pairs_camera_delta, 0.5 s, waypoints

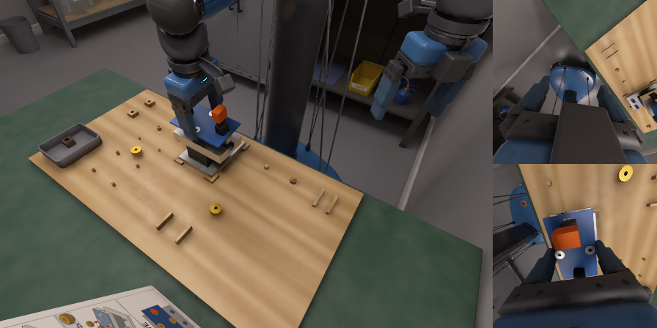R -88 -92 560, 5 59 81, -56 69 -46, 76. L 279 -96 468, -2 67 75, -100 6 -8, 94. Base. Camera 481, 2 -67 -74

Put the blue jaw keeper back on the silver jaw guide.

R: position x=+0 y=+3 z=+3 rotation rx=+1.9 ry=+0.7 rz=-0.6 grip=-10 | L: position x=+0 y=+0 z=+0 | base forward=+0 left=+0 turn_left=+0.0
